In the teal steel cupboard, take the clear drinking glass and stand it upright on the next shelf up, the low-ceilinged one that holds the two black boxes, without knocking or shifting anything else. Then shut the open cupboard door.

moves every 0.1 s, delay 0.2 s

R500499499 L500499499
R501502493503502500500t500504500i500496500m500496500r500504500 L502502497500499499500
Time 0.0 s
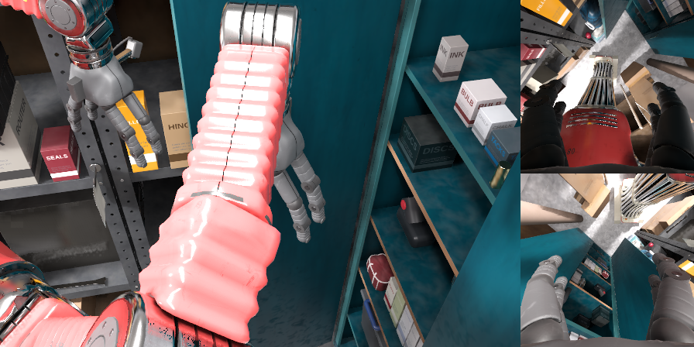C547 R506630357500600500417500556126t518426647i518574647m482574647r482426647e491582278 L445643403500600500583500444126t518574647i518426647m482426647r482574647e366572423

R504507483508505501500t500507500i500493500m500493500r500507500 L505506494501498498500
R507511476512507502500t500510500i500490500m500490500r500510500 L507509491502498498500
R508513473513507502500t500510500i500490500m500490500r500510500 L508510488502498497500
R509514476514507502500t500509500i500489500m500489500r500510500 L509512489502498497500
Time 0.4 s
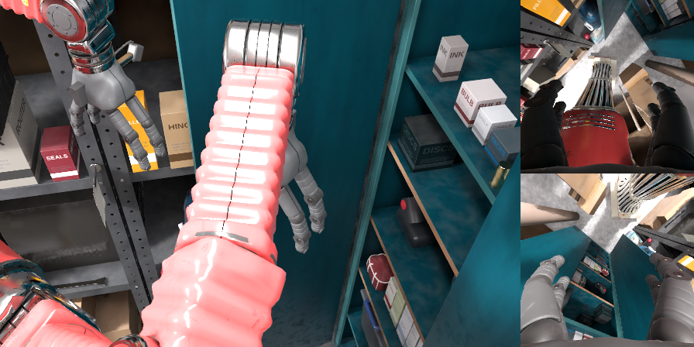C547 R506631355499600505419496559124t518430647i518570647m482570647r482430647e492586272 L446645403502600500584499446126t518574647i518426647m482426647r482574647e367572422

R509513482513506502500t500507500i500491500m500491500r500509500e500542466 L508512492502498497500
R510514486513506503500t500505500i500496500m500496500r500504500e495538470 L508512493502497496500
R513516492514505504500t500504500i500497500m500497500r500504500e496537475 L508514492502497495500
R516518499516504505500t500500501i500491501m500491501r500509501 L508517490501497495500
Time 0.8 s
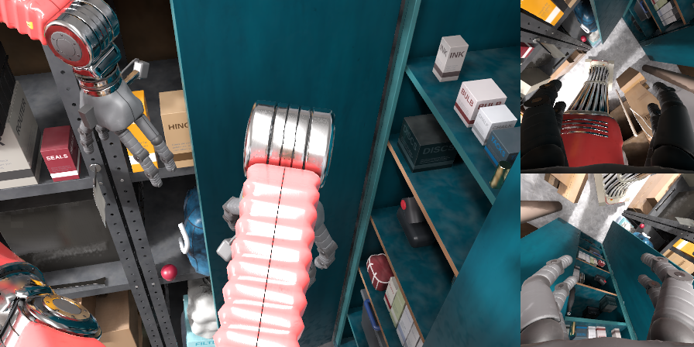C547 R511638345497596528427479565097t518443647i518556647m482556647r482443647e494606255 L450650398506600504586497449126t518574647i518426647m482426647r482574647e370571419

R521519511516502506500t500495500i500501500m500501500r500499500 L510518491501497495500
R525518525516501508500t500499499i500500499m500500499r500500499 L509520493500497494500
R526514538514499508500t500503500i500497500m500497500r500503500 L508520497499498493500
R525508546511498508500t500516500i500478499m500478499r500522499e539525527 L506520500499498493500
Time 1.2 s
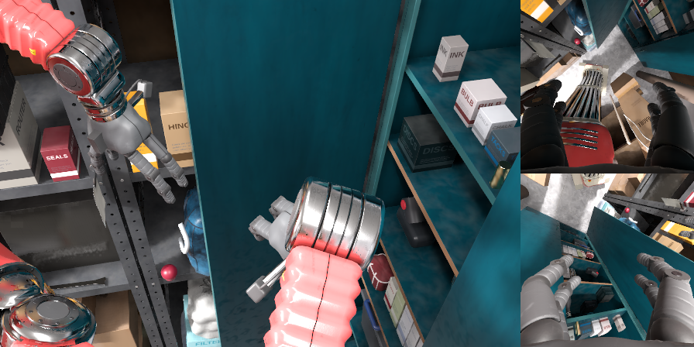C547 R518646348490586550432458560094t518442647i518552648m482552648r482447647e493620247 L455658394513599507588492452126t518574647i518426647m482426647r482574647e374571415

R521502547508498507500t500502500i500501500m500501500r500499500e544530536 L504518501499498494500
R518497544506499506500e544538542 L502515501498499494500
R514494538504500505500t500494499 L501513501498499495500
R511490536502500504500 L500512502498499496500
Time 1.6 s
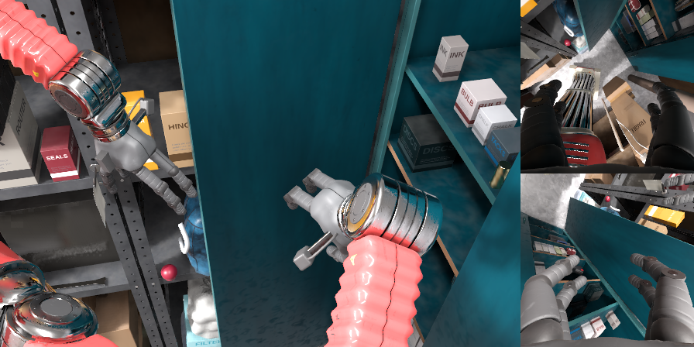C547 R528649367479576561437442551078t518450647i518544647m482544647r482456647e509631258 L457667394522597505588483455126t518574647i518426647m482426647r482574647e375571414

R509488534501501503500e529537555 L500511503498499496500e500500500
R509485535501501503500e523523555 L500511504497499496500e499500500
R509478539499502503500e520511562 L499513505497499495500e499501503
R508472543498503503500 L498516506496499494500e499502506
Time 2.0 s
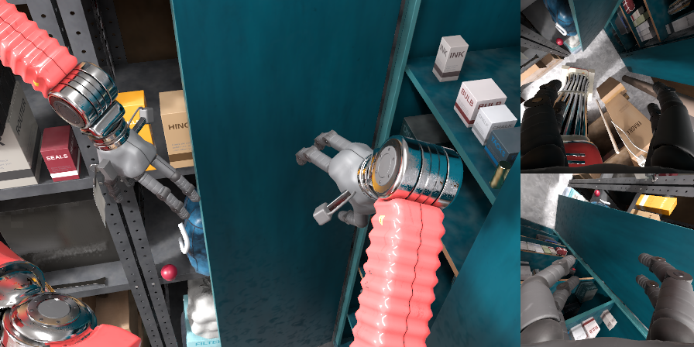C547 R533645382474573563441436550091t518446646i518554647m482554647r482446647e524649280 L458672395528596503587476457126t518574647i518426647m482426647r482574647e375572415

R506467545497504502500 L497517508495499493500
R505465543496505501500 L497516508495499494500
R503467535496506500500 L498514507496499495500
R502470528497505499500e497472535 L498512505497499495500
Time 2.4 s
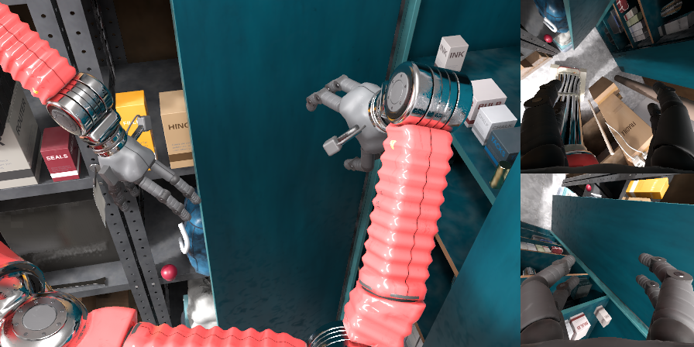C547 R536633400474574561446436554091t518446646i518554647m482554647r482446647e530650308 L458679398536593497585466460126t518574647i518426647m482426647r482574647e375572417

R501482515498503499500e498479516 L498506502e501501500
Le501498499
R500498498501501500500
L500500498500500500500
